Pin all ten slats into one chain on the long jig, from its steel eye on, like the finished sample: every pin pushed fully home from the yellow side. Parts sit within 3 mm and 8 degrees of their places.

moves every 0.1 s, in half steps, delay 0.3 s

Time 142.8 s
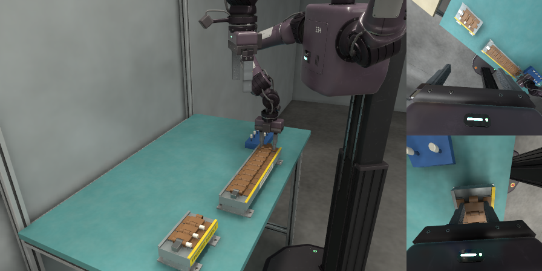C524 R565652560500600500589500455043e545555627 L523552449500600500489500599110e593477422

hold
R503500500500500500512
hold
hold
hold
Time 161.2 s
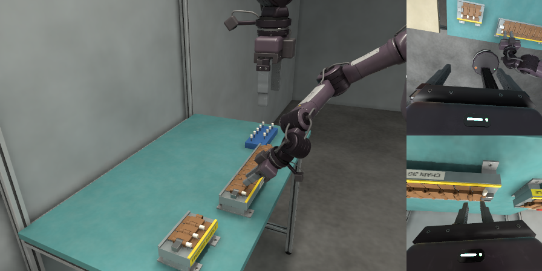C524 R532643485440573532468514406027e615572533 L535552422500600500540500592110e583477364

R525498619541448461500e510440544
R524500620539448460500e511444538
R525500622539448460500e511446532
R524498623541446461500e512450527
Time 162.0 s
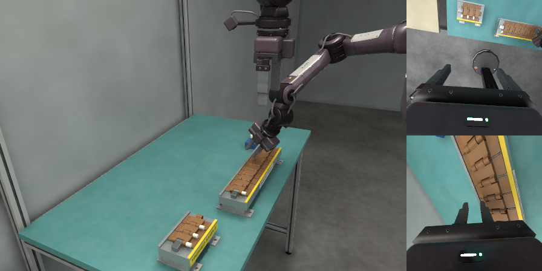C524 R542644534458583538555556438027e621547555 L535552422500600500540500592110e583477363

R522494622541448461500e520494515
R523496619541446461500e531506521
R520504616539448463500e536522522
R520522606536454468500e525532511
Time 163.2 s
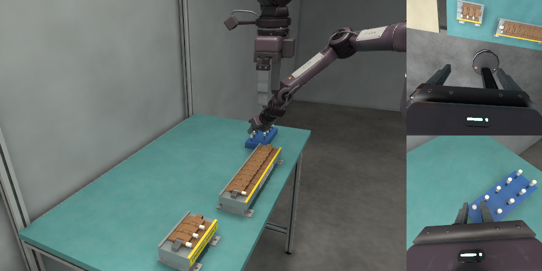C524 R553649599466571562588500548027e633545563 L535551423500600500540500592110e583477363

hold
hold
hold
R500498497
R501498494
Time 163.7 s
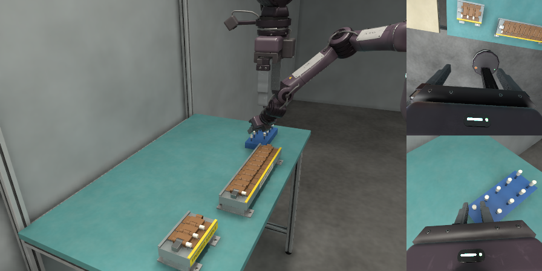C524 R553649599466571562588500548027e633545563 L535552423500600500540500592110e583477363

R502498496
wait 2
R502502499
R502506499
R502516499
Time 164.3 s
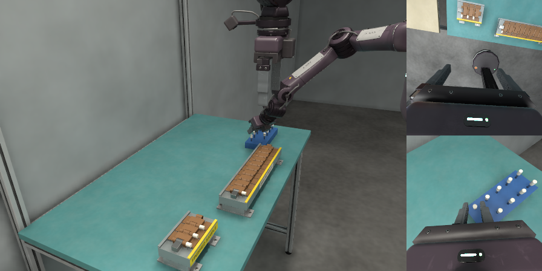C524 R553649599466571562588500548027e633545563 L535552423500600500540500592110e583477363

R502524499
R503524500501498502500
R503520500501498502473
R503512497
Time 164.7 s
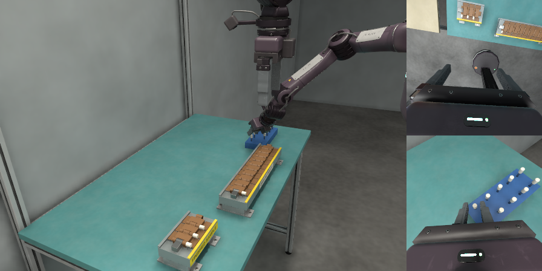C524 R553652599466571562588500548027e632547562 L535552423500600500540500592110e583477363

R500504497
hold
hold
hold
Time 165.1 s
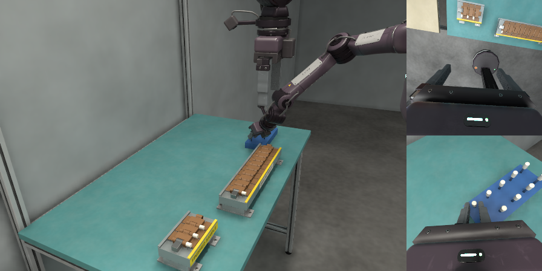C524 R553656599465571562587500549020e631550561 L535552423500600500540500592110e583477363

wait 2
R503490497
R503476497
R503450500
R503428500
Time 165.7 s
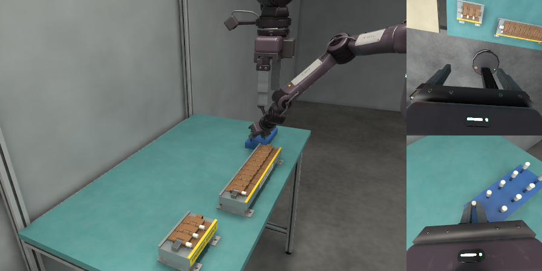C524 R553656599465571562587500549010e631550561 L535552423500600500540500592110e583477363

R502424496498502501500
R501432486495506504500e509468508
R501458463489516512500
R499482439480528519500
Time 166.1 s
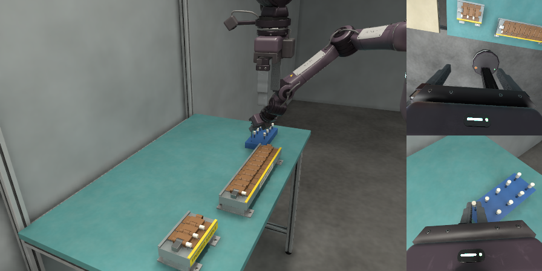C524 R553644599465571561587501549010e635544564 L535552423500600500540500592110e583477363

R497496412470540527500
R498500390463550533500
R498502378459554539500e486536486
R495502374459556539500e480532485
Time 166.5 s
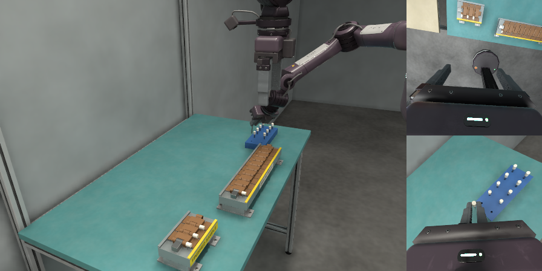C524 R553637591466573559592513537010e638540566 L535551423500600500540500592110e583477363

R495500374458556540500
R496500376458556540500
R495500377456556538500
R492500377458556540500
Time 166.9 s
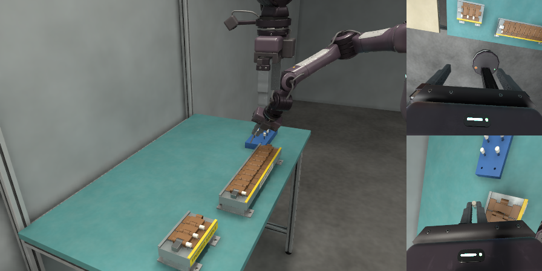C524 R551637562465580548587547484010e636547564 L535551423500600500540500592110e583477363

R494500376458556540500e480550467
R494498376456556541500e482550466
R493496379458556540500e484556459
R493498379458556540500
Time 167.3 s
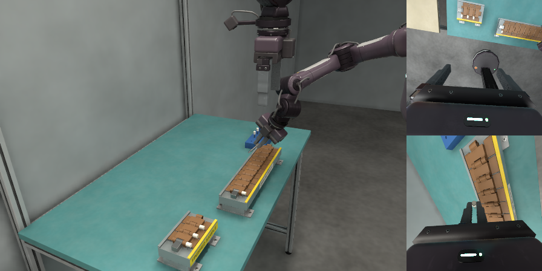C524 R549637534459583538553556436010e633558559 L535552423500600500540500592110e583477363

R495498377458556540500
R496496382458554540500
R495494390462550539500
R496500404465544534500
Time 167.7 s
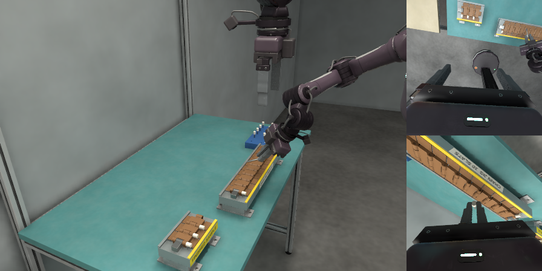C524 R547637507448579532502538408010e630571550 L535552423500600500540500592110e583477363

R497516430475532526500
R498534457484518516500
R500554482491508508500
R502562496497502503500e469482484
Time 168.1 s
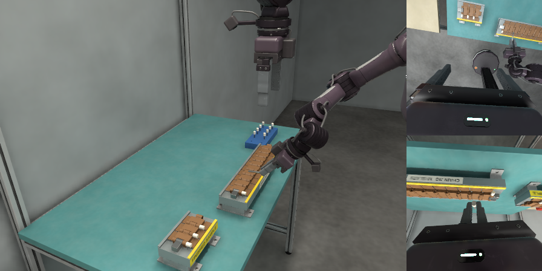C524 R545637483439573532461507408010e627580538 L535552422500600500540500592110e583477364

R501544502e479486487
R503520500
hold
hold
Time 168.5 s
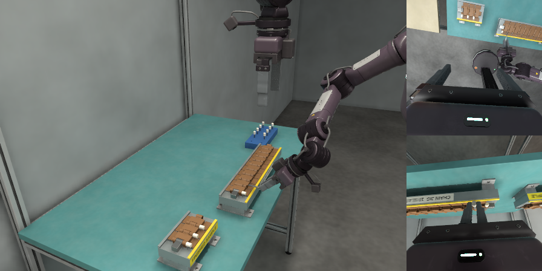C524 R545649479437571532455500411010e620577534 L535552423500600500540500592110e583477364

hold
hold
hold
hold
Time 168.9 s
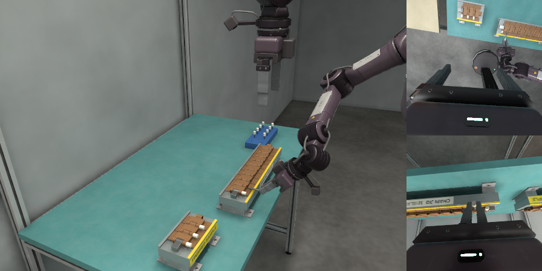C524 R545651479437571532455500411010e619577533 L535552422500600500540500592110e583477363

R503500503
R504500505
hold
hold
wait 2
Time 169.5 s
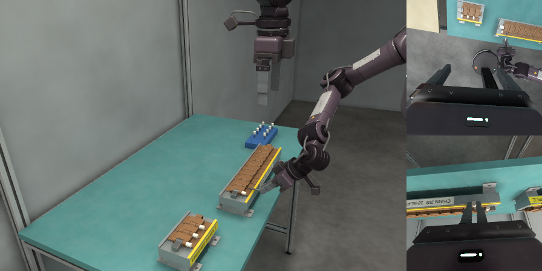C524 R545651480437571532455501411010e619576533 L535552422500600500540500592110e583477364

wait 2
R497498503500502503500
R493498504
R487498506501500502500
R485498510
R483498511
R483498511
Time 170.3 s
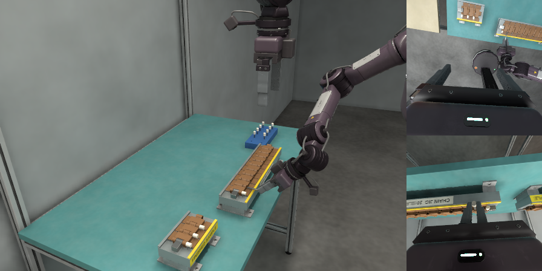C524 R543651480437570533454500411010e619576533 L535552422500600500540500592110e583477363

R482498510
R482498510
R483496511
R483498511
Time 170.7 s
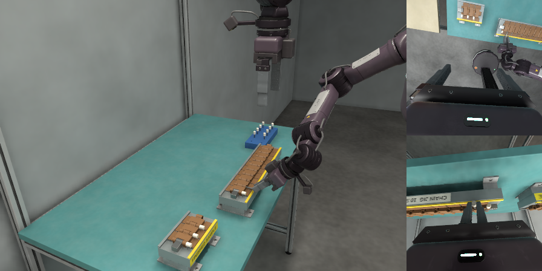C524 R539651482437570533454500411010e617575533 L535552422500600500540500592110e583477363

R485498510
R486498509
R492498506
hold
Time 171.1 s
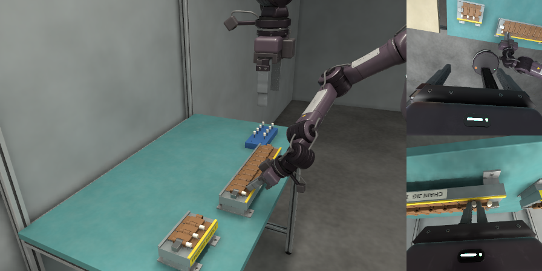C524 R534651485437570533454500411010e617574532 L535552422500600500540500592110e583477363

hold
hold
R501500502500500500500
hold
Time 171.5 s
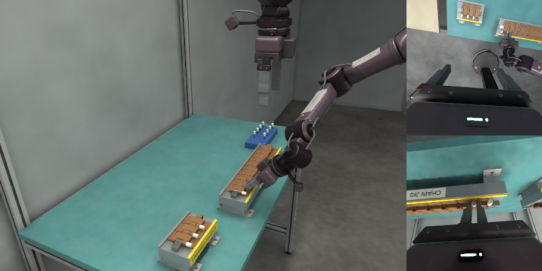C524 R533651485437571533454500411010e616574532 L535551422500600500540500592110e583477363

hold
hold
R501498502500500500517
hold
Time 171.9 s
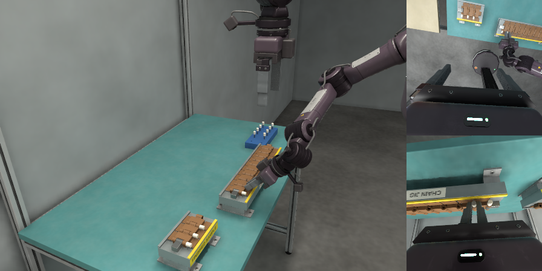C524 R533651485437571533454501411010e616574532 L535552422500600500540500592110e583477364

hold
hold
hold
hold
R506488501500500503500
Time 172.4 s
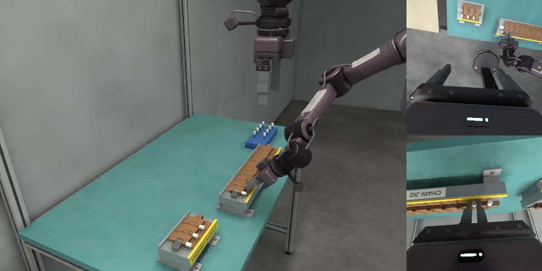C524 R533651485438571533454501411010e616575532 L535552422500600500540500592110e583477364

R512460498
R515446503502498499500
R515464519508492494500
R516488541515482487500
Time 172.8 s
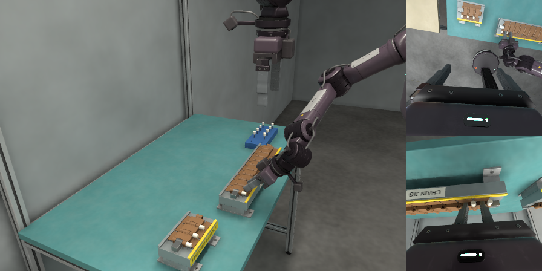C524 R533650485437570533454500411027e616574532 L535552422500600500540500592110e583477363

R521498566523470478500e513476541
R527500589531460472500e515460553
R532502608538452464500e518450560
R537502617541448461500e519442557
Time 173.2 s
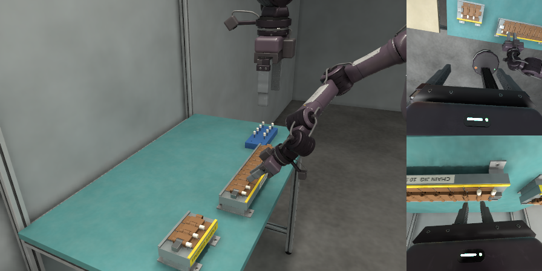C524 R536643487438571532459506409027e620574538 L535552422500600500540500592110e583477363

R537500617541446461500e518436553
R537500617541446461500e518438544
R538500619542448460500e519442539
R537500620542448460500e518446532
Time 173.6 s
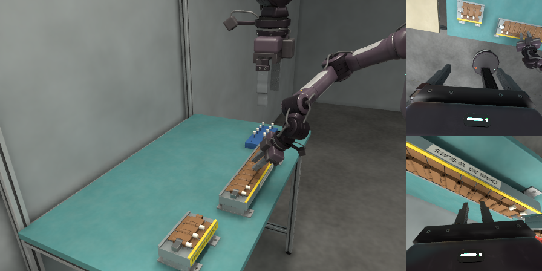C524 R542643508445577532495535406027e625563551 L535552423500600500540500592110e583477363

R535498619541448461500e518448524
R535498619541448461500
R534498620541446461500
R535498619541446461500
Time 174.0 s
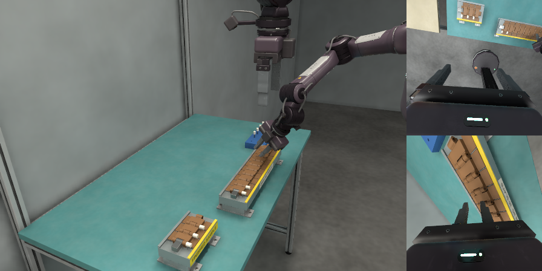C524 R551643538457582537551556435027e630549561 L535552423500600500540500592110e583477363

R535496619542446460500
R533496618542446460500e527484517
R531498617541446461500e544506518
R532506611539450465500e547518516
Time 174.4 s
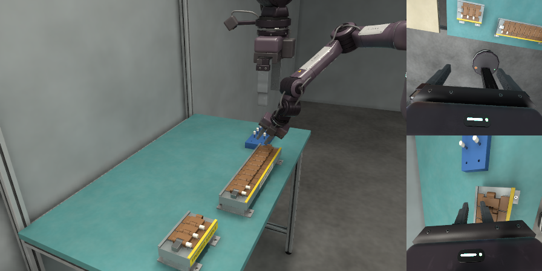C524 R559643565465581547585548481027e636540566 L535552423500600500540500592110e583477363

R529522598534456469500e529524507
R523530575528464474500e510526500
R514520545519476485500e504518499
R505508522509488492500e502512499
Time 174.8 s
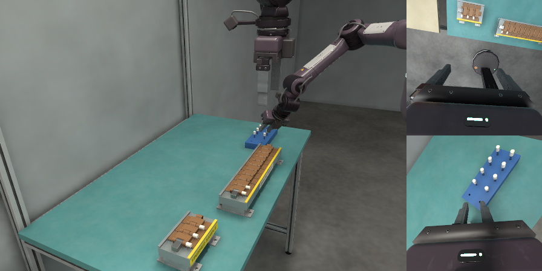C524 R566644591467575557594519529027e645539569 L535551423500600500540500592110e583477363

R502500506e502510499
R503498497502498499500e506508501
R503498497e503506500
Re496504498
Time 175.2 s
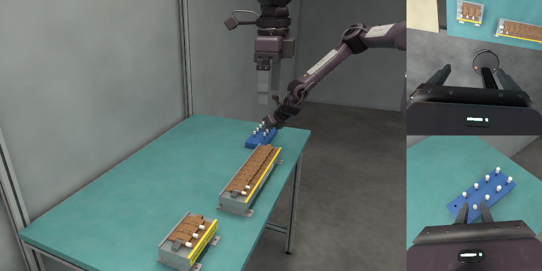C524 R569649603466571561588502547027e648543570 L535552423500600500540500592110e583477363

hold
hold
hold
hold
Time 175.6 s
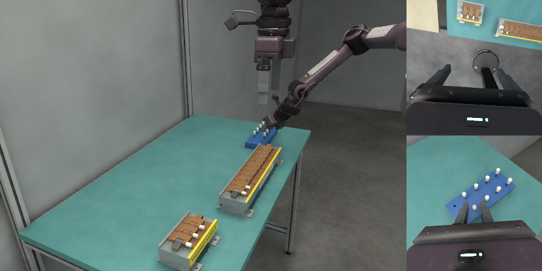C524 R569649604466571561587500548027e649544570 L535552423500600500540500592110e583477363

R502496496
R501496494
hold
hold
hold
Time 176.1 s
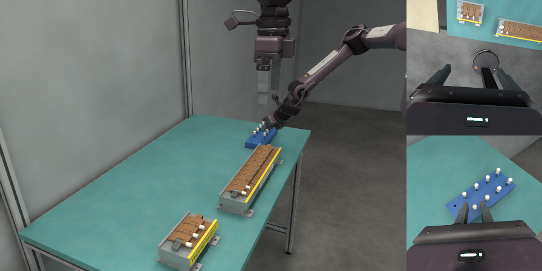C524 R569649603466571561588500548027e649544570 L535552423500600500540500592110e583477363

R502502499
R502508499
R503516500501500502500
R503524500
R503526497
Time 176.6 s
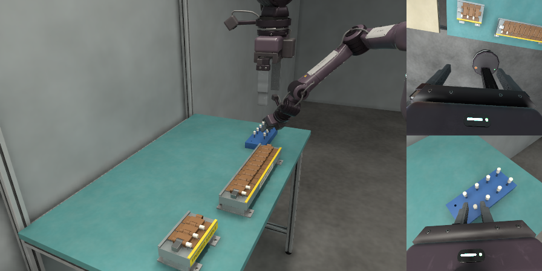C524 R569649603466571561588500548027e649544570 L535552423500600500540500592110e583477363

R500522497500500500473
R502512499
R502504499
hold
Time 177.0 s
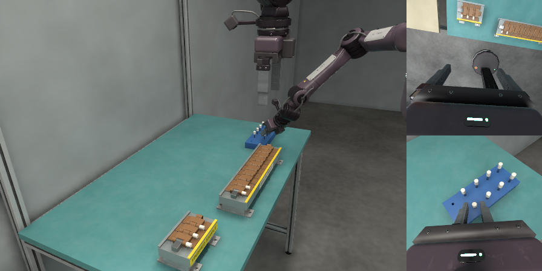C524 R569655603466571562588500548027e647547569 L535552423500600500540500592110e583477363

hold
hold
hold
hold
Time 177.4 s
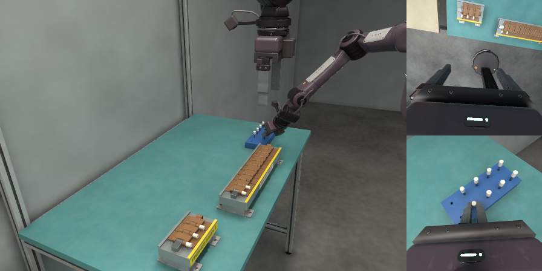C524 R569656603466571562588500548010e646548568 L535552423500600500540500592110e583477363

R502490499
R502476499
R502450499
R503428497
R502422493500502503500e522464511
R501428486497506505500
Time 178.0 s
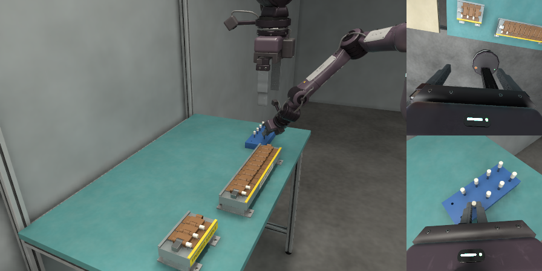C524 R569654603466571562588500548010e647547569 L535552423500600500540500592110e583477363

R496454464488516510500
R492480440478528518500
R487494412469542528500
R485500391462550536500
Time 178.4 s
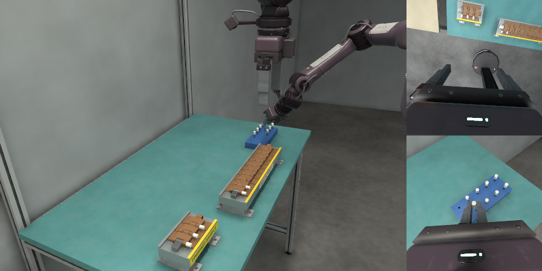C524 R569640602465571562588502547010e654539572 L535551423500600500540500592110e583477363

R485502381459554539500e470528489
R484500376458558540500e467530488
R482498375456558541500e468536483
R484502376456558541500e471542480
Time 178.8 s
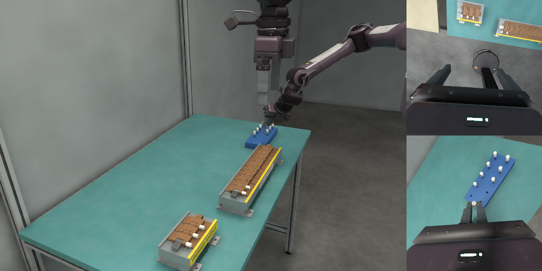C524 R566636584467577555594530516010e652543571 L535552423500600500540500592110e583477363

R482502377456558541500e471544477
R482500377456558541500e471546474
R482498377456556541500e471548472
R479498377456556541500e472554466
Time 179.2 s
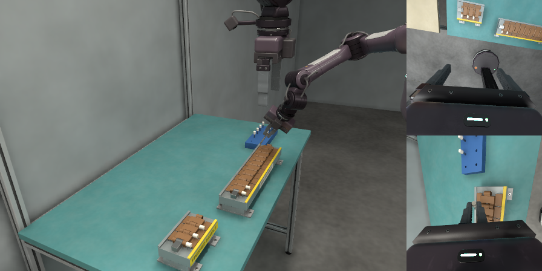C524 R562636556463582544575554463010e646551568 L535552423500600500540500592110e583477363

R479496377456558541500e473560460
R482496377456558541500
R482496380456556541500
R481496383456554541500
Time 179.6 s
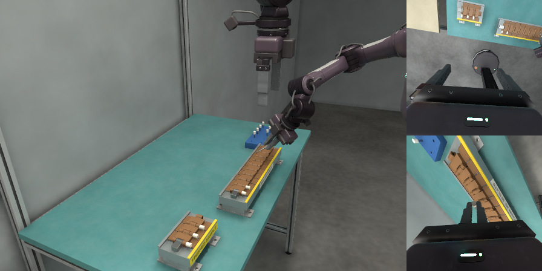C524 R557637529454582535531552420010e640562561 L535552423500600500540500592110e583477363

R484498396461550537500
R487504415469542531500
R491526442478526521500
R496550470489514512500
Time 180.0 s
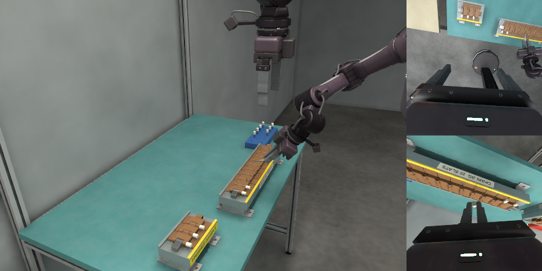C524 R552636502443576531479523405010e636576550 L535552423500600500540500592110e583477363

R500562490495506507500e458476483
R502558499
R503536503
R504514502
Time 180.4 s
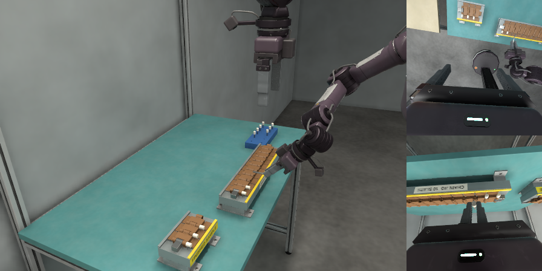C524 R549640488438572532456502410010e627577543 L535552422500600500540500592110e583477364

hold
hold
hold
hold
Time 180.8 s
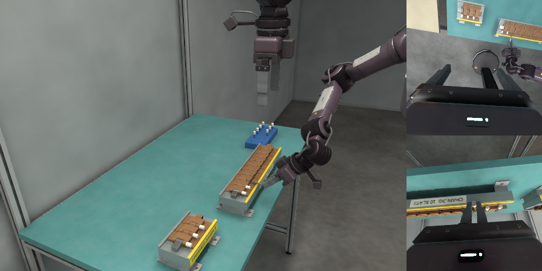C524 R549651488437571532454500411010e623574541 L535552422500600500540500592110e583477363

hold
hold
R504500505
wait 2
R503498500
